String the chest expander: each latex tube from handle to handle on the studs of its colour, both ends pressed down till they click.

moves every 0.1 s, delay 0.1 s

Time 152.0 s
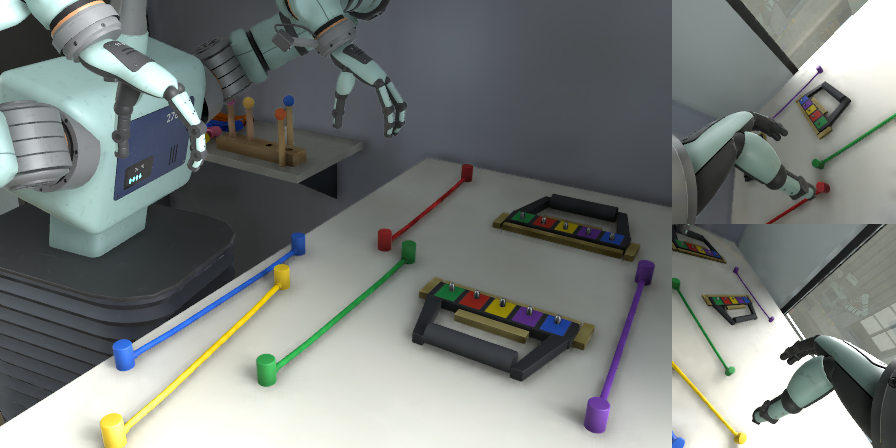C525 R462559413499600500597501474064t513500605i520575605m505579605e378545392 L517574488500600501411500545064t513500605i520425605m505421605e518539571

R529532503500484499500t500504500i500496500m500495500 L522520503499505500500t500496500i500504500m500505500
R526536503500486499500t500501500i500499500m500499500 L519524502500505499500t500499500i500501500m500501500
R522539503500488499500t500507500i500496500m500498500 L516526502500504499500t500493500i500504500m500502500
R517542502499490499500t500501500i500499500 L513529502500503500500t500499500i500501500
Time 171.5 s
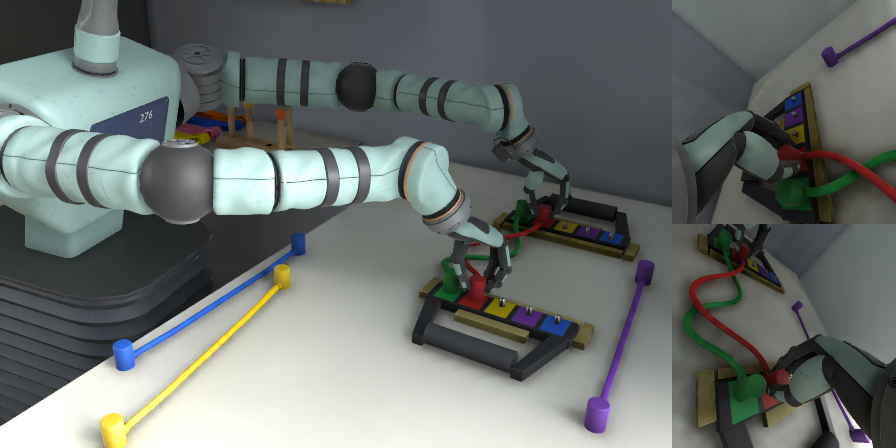C525 R553619455500600500599500511015t512525604i520552605m505553605e460569426 L593619515499600499400499507015t512475604i520449605m505447604e515577568

L499492501
R497493501 Lt504474489m500512495
Lt503476490i499512496
Lt503477491i499511496m501511495
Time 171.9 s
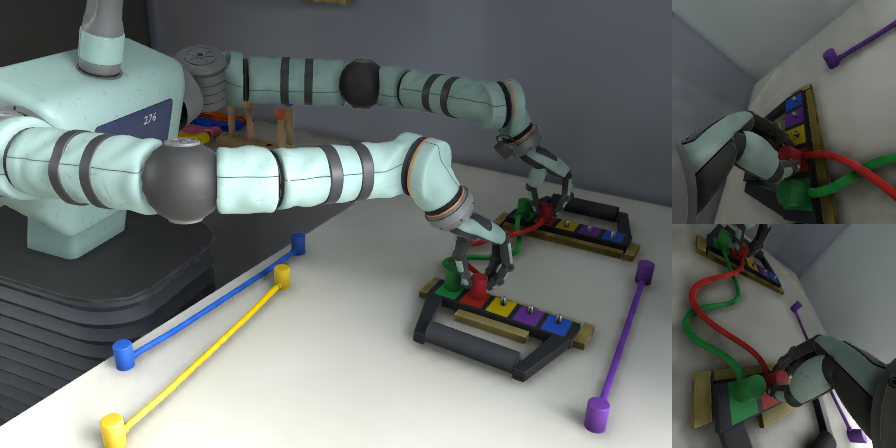C525 R553618455500600500599500511015t512525604i520552605m505553606e460568425 L594618516499600499400499507014t512475604i520448605m504447605e515575569

R498498500t502518494 Lt502479492
Lm500511495
Lt502480493i497510497
Rt501514496i499493498m500492497 Lt501484495i498508498m499509497
R497500500t500506499i500497499m500497499 L498500500t500494498i499503499m500503499
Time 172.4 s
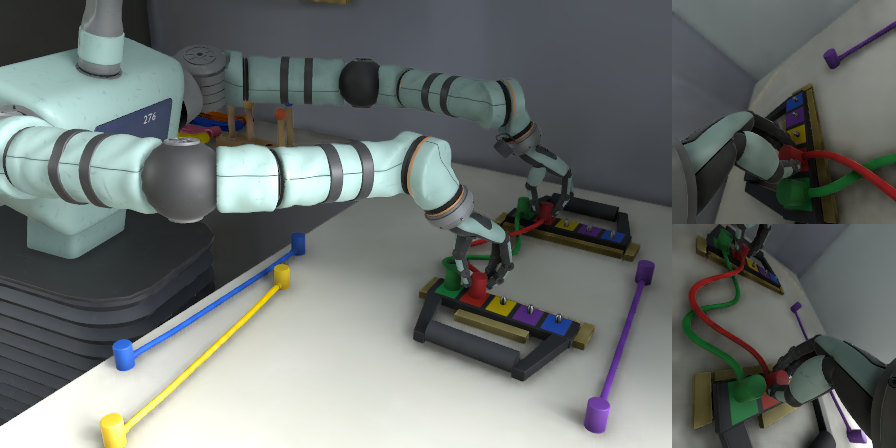C525 R553618455500600500599500511015t512525604i520552606m505553606e460568426 L594618516499600499400499507015t512475604i520448606m505447605e515575569

R497502500t500499500i500501500m500501500 L498502500t501500500i501500500m501500500
R498502500 Lt500501500i501499500m501499500
R498498500t500499500i499502500m500502500 L497497500t500501500i500498500m500498500
R497486499t500499500i500503500m500502500 L496486500t500501500i500497500m500497500
